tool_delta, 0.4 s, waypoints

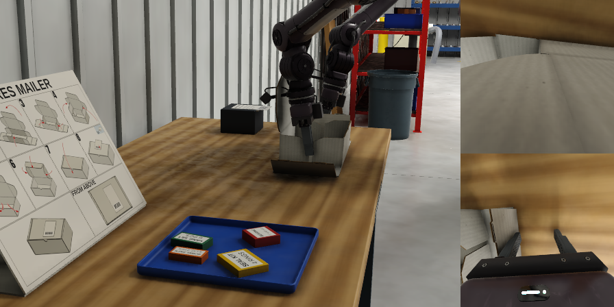R 278 376 1890, -24 97 -8, 22 13 97, 69. L 197 359 1531, 18 98 -4, 24 0 97, 2. Base. Camera 400, 0 23 97, 100 0 0

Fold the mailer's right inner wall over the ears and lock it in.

R505493492518499500501 L500500505500500500498 B500500500
